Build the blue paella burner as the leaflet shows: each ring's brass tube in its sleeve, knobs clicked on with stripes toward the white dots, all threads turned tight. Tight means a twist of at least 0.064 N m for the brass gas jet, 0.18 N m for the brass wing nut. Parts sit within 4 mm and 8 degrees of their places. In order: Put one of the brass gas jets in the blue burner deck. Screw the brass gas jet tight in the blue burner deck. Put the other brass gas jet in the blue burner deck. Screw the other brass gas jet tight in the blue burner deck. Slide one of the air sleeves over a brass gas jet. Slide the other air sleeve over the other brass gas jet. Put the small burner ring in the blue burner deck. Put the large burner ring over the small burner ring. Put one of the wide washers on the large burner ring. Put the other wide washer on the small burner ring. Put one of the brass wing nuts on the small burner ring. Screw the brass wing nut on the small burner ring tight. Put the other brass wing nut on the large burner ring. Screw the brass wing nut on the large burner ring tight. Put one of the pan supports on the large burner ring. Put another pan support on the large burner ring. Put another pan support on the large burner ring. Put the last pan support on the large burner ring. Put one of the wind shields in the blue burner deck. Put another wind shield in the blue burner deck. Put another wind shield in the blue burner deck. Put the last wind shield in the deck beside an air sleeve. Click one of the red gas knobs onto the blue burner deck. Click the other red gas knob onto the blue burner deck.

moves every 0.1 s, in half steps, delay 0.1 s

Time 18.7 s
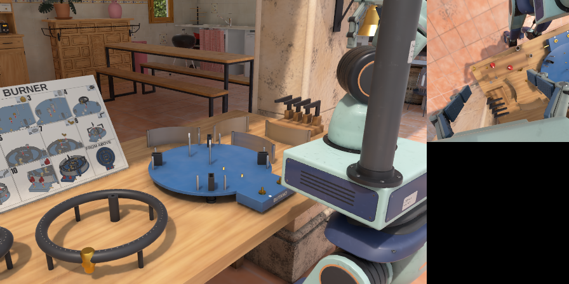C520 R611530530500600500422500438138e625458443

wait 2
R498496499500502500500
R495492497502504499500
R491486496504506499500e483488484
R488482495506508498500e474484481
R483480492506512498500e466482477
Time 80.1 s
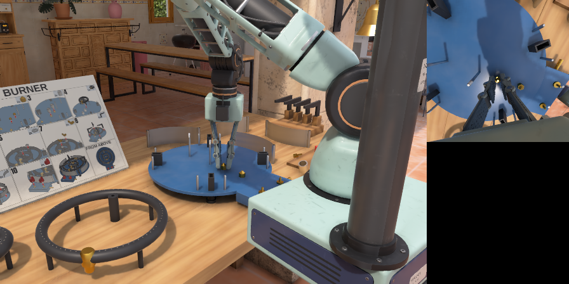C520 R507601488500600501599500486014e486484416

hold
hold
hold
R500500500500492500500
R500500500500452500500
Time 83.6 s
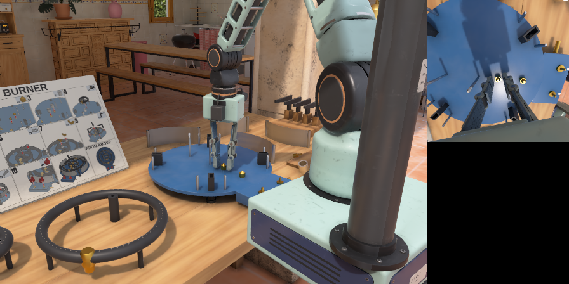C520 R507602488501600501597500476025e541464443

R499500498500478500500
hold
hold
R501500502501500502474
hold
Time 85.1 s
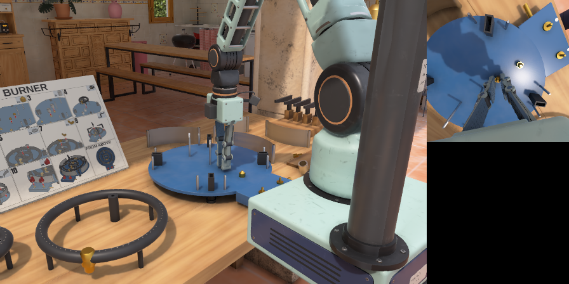C520 R507602488500600501525501403014e531463438

R500500500500610500500
R498500501500610500500
R498500501500610500500
R498500501500610500500
R498500501500610500500
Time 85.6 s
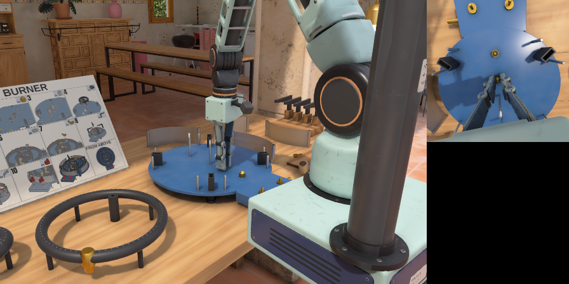C520 R507602488500600501437501423014e525463435

R498500501500612500500
R498500501500612500500e458508479
R498500501500612500500
R498500501499612498500
R500500500500610500500
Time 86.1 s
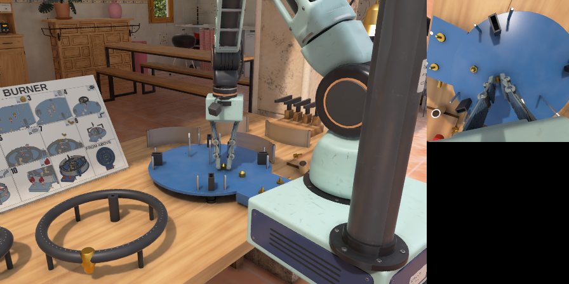C520 R507601488500600501404500527014e513466429

R500500500502610499500
R500500500501610498500
R500500500499612498500
R500500500500610500500
R500500500500612500500
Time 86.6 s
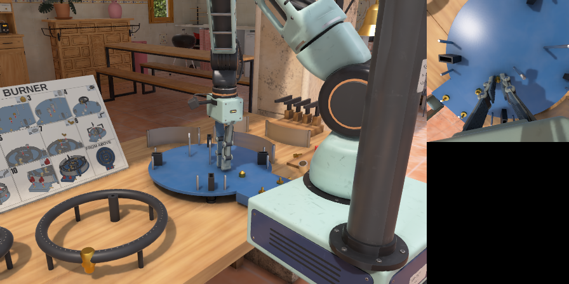C520 R507601488500600501465499594014e505469425

R500500500500612500500
R500500500500610500500e456528479
R500500500499610498500
R500500500499610498500
R500500500501610498500
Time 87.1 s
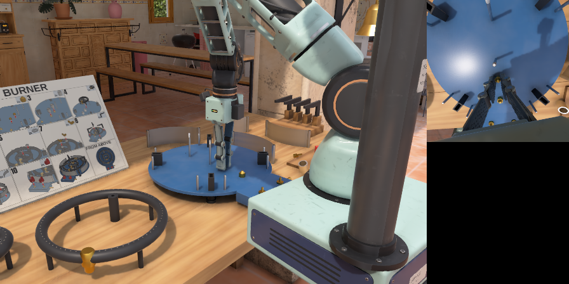C520 R507601488500600501563499577014e495476420

R500500500502612499500
R500500500500612500500
R500500500500602500500
R500500500499564498500
R500500500500522500500
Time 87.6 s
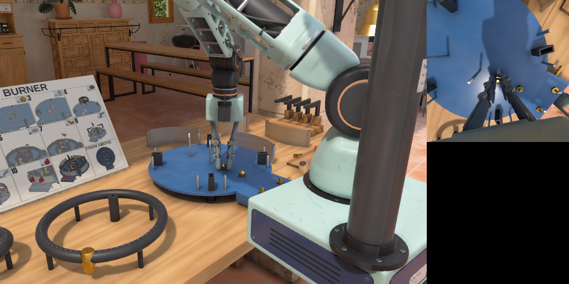C520 R507601488500600501599500488014e486484416

R500500500500504500500
hold
hold
R500500500500500500511
hold
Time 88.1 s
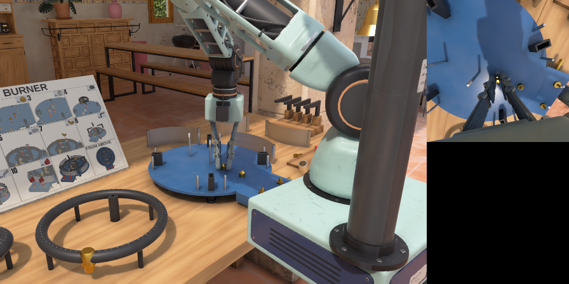C520 R507601488500600501599500486015e486484416

hold
hold
R499500498500492500500
R499500498500452500500e507492504
R500500500500412500500
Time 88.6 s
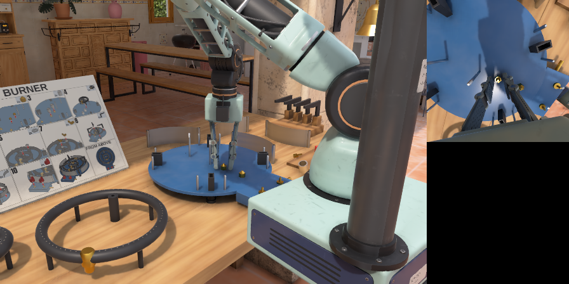C520 R507601488500600501600500501025e487483416

R501500502500392500500
R500500500500390500500
R500500500500388500500
R500500500500390500500
R500500500500390500500
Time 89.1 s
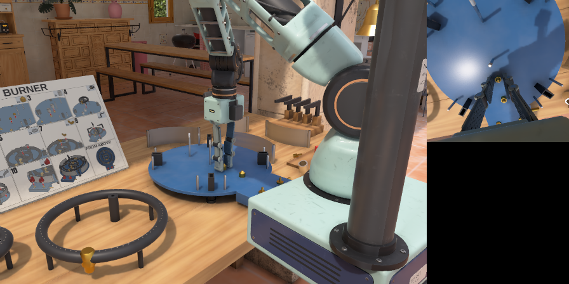C520 R507602488500600501551499586025e496475421

R500500500500388500500
R500498500500390500500e534480515
R500498500500390500500
R500500500500388500500
R500500500500388500500
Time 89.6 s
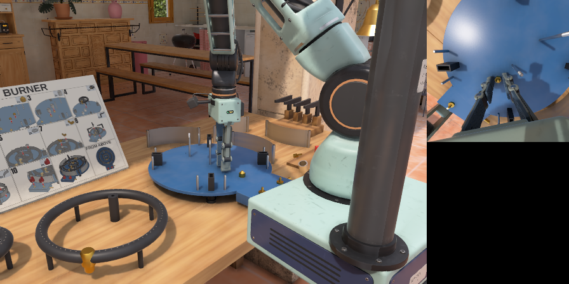C520 R507602488501600501450499587025e505469425

R500500500500390500500
R500500500500392500500
R500500500498388501500
R500500500498390501500
R500498500500390500500
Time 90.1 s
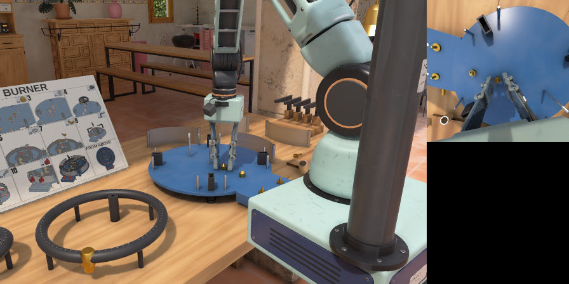C520 R507602488500600501400500501025e516465431

R500500500500390500500
R500500500500388500500e529494514
R500500500500388500500
R500500500500390500500
R500500500500390500500
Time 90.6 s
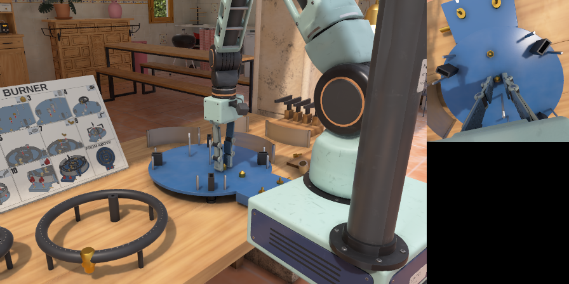C520 R507602488500600501441501419025e523463434

R500500500500390500500
R502500499500390500500
R500500500498390501500
R500500500498390501500
R500500500500390500500
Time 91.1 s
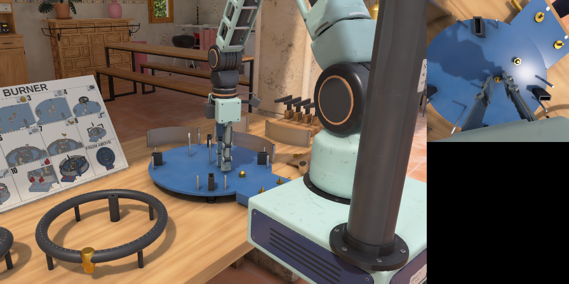C520 R507602488500600501550500413025e534463440

R500500500500390500500
R500500500500390500500e527504513
R500500500500396500500
R499500498500434500500
hold
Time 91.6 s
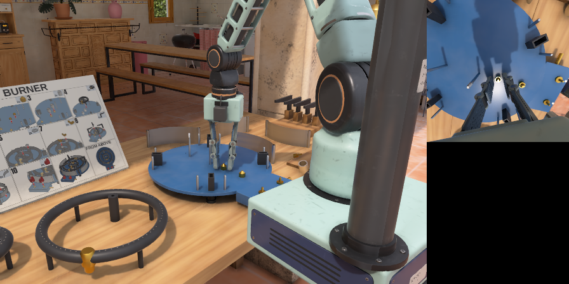C520 R507602488501600501599500485025e541464443

hold
hold
R501500502500500500474
hold
R500500500
hold
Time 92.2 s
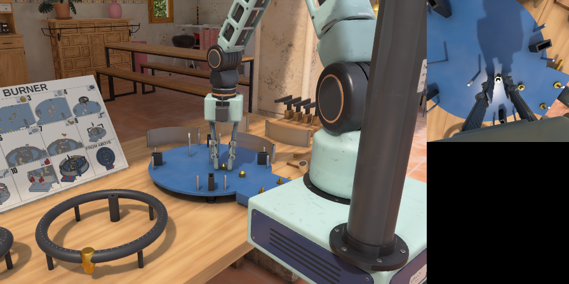C520 R507602488501600501599500486019e541464443

hold
hold
R499500498501526502500
R499500498501570502500
R499500498500602500500
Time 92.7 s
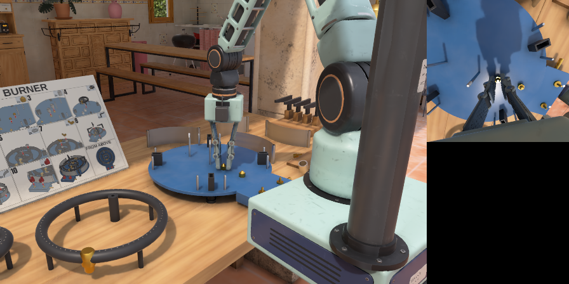C520 R507602488500600501598500479014e541464443

R498500499500612500500
R498500499500614500500
R498500501500614500500
R498500501500612500500
R498500501500612500500
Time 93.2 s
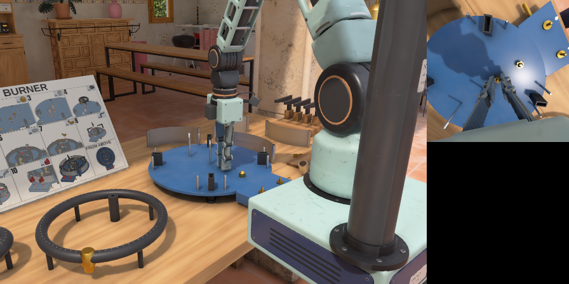C520 R507602488500600501524501403014e531463438

R498500501500612500500
R498500501500614500500e461502482
R498500501500612500500
R498500501500612500500
R498500501500612500500
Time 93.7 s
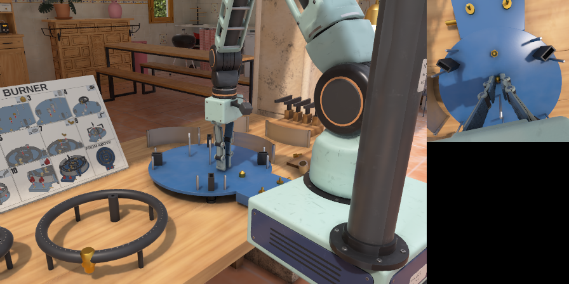C520 R507602488501600501434501425014e523464434

R500500500500612500500
R500500500500612500500
R500500500500612500500e458512479
R500500500500612500500
R500500500502612499500
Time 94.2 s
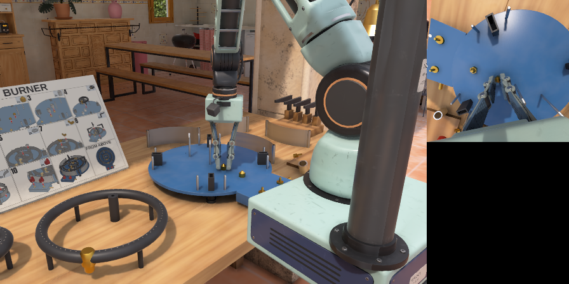C520 R507602488500600501405500530014e511467429

R500500500502612499500
R500500500500612500500
R500500500500614500500
R500500500500612500500
R500500500499610498500
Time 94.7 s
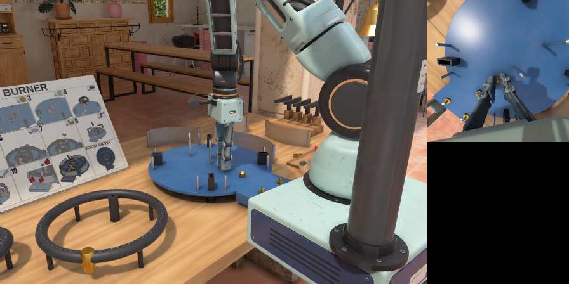C520 R507602488500600501480499598014e502471424

R500500500499614498500
R500500500500614500500e456530479
R500500500500614500500
R500500500499598498500
R499500498499574498500
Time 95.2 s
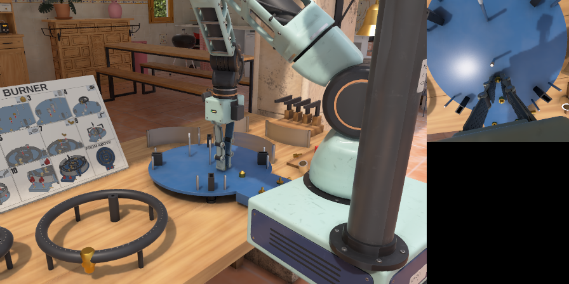C520 R507602488500600501575500566014e492479419

R499500498500558500500
R499500498500554500500
R500500500500544500500
hold
R500500500500506500500
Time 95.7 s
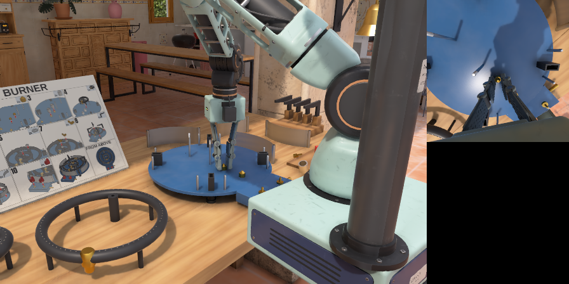C520 R507602488500600501597500525016e489481417

hold
hold
R499500498500500500510
hold
hold
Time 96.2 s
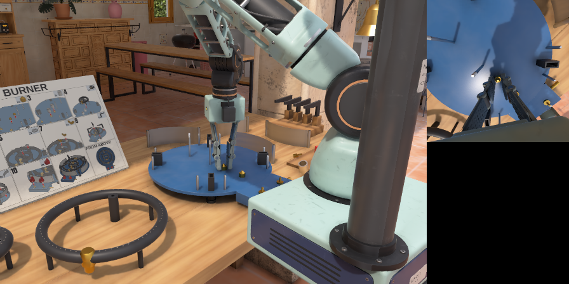C520 R507602488500600501597500523021e488481417

hold
R501486502500500500518
R501464502499498498500
R518444503500488494500
R551430510500472487500
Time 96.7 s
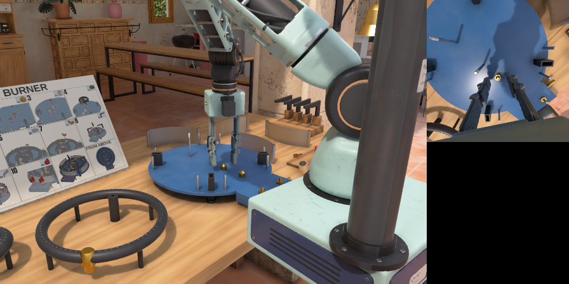C520 R508594488502600502596497527044e490478414

R586438516499458482500
R616458525501448477500e521480508
R633480528505442474500e523484516
R637494527507440473500e531480520
R635508527512440476500e543474525
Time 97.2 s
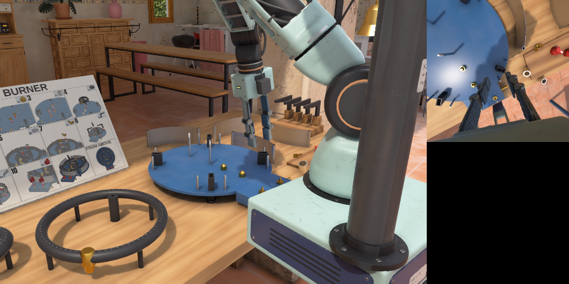C520 R539584495520597510571478567044e498471417

R633524528514442477500e561468538
R616542525515448479500
R580562518512458484500
R546562509509472489500
R520546503507486494500
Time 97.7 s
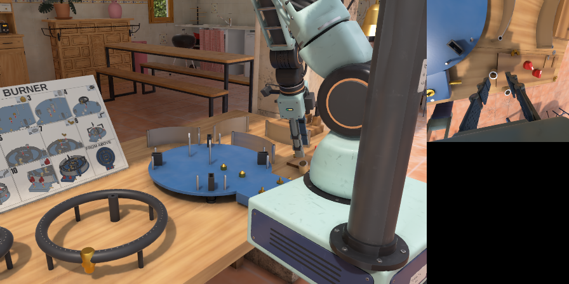C520 R565597501527591531532461586044e517465431

R504526499
hold
R498502501500500500500
hold
hold
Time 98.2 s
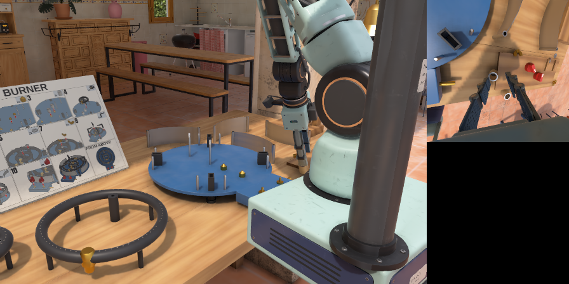C520 R565600501527590533530460586044e520465434

R500518500
R500536500
R501538502
R500530500500500500460
R499514498502498499460
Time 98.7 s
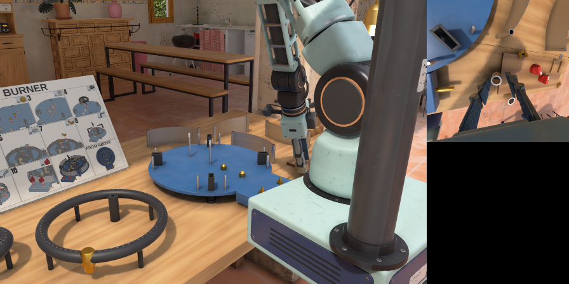C520 R565607501528590533530460586044e522468439

R500504500500500500460
R500500500500500500468
hold
hold
hold
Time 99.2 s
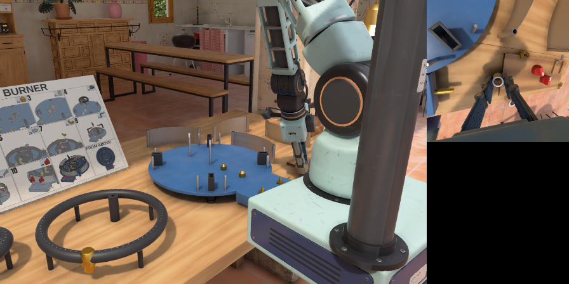C520 R565608501528590533529459586026e523468441

hold
R500480500499500502500
R498456499497502503500
R483430490492504507500
R463414482488506510500
R434422467485506513500
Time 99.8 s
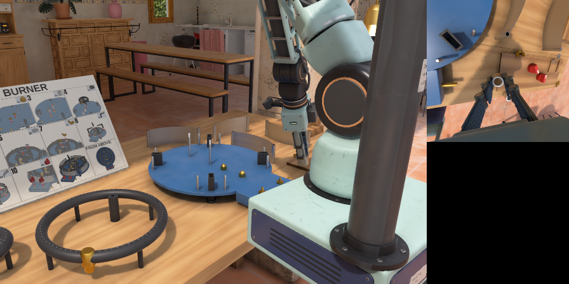C520 R564599500525592530532463587026e519465433

R410442456482508516500e468482426
R396468449480508516500e479488442
R392488444478508519500e483494457
R387502441481508520500e487496468
R388510445483508520500e489498478
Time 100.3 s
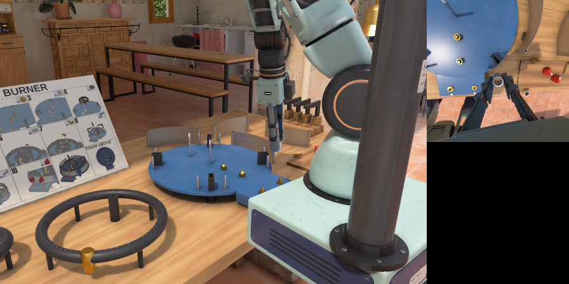C520 R540586488512598513542483589026e511460414

R405520455486506515500
R432528466489504512500
R463530480494502508500
R490526493
R500516500499500502500
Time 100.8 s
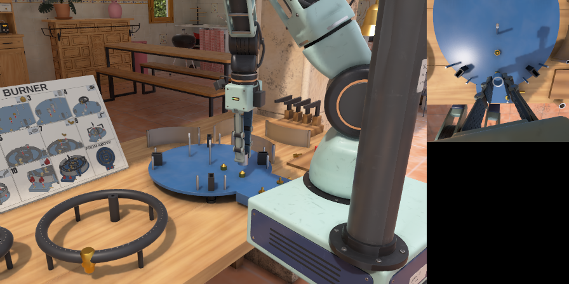C520 R519591477501600502547498588026e507462412

hold
hold
R499500498
hold
R500506500
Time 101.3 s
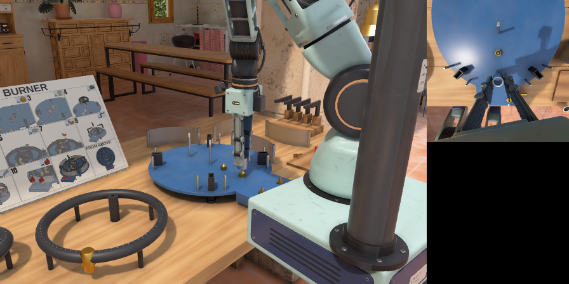C520 R519593477500600501547499588026e507462413

R501514502
R501520502
R500524500
R499524498
R500518500
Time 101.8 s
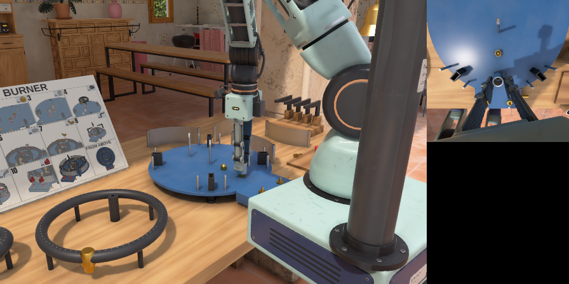C520 R519598477500600501547499588026e505465417

R500510500
hold
hold
R500502500500500500512
hold
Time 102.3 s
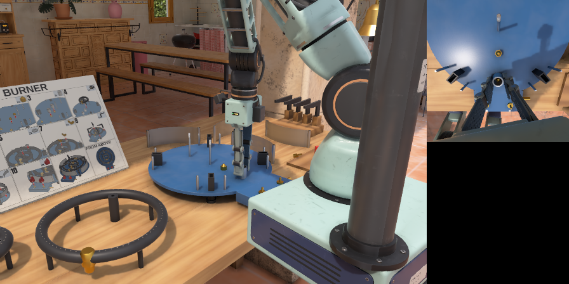C520 R519600477500600501547499588026e505465417

hold
hold
R501486502
R501464502
R516452504500500500506
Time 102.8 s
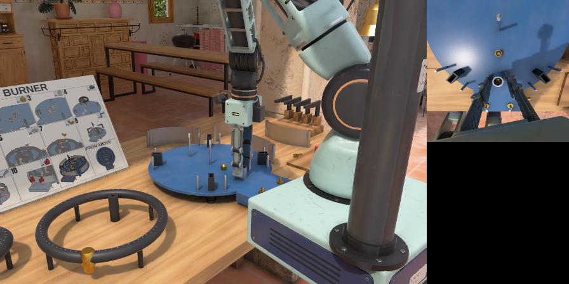C520 R519598477500600501547499588038e506464415

R543454512500498500500
R578466525500496500500
R610484534499496498500
R628496540499494498500
R633500540498492499500
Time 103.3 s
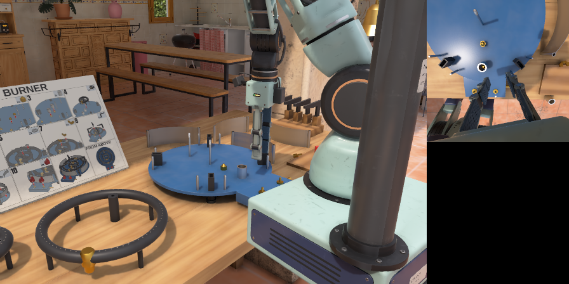C520 R538589483501600502545498589044e517460423

R635500540499492496500
R633500540499494496500
R633502540499494496500
R635508542501494498500
R613524536501494498500
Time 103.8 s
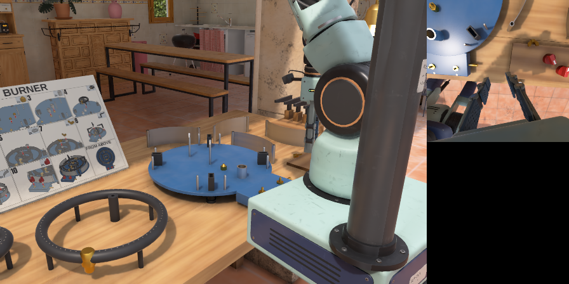C520 R575589494503600499538500592044e531466443

R580546524501496498500
R544554514
R516544506501498498500
R502526501
hold
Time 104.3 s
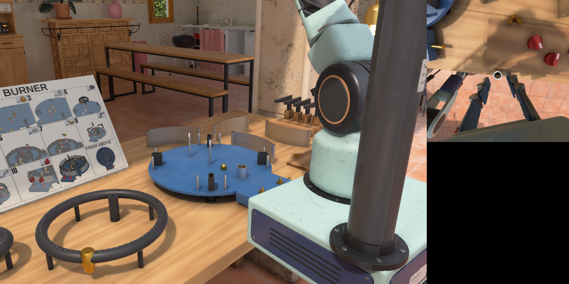C520 R591600499504600499535500594044e538474454

hold
hold
hold
R498518501501500502500
R500536500
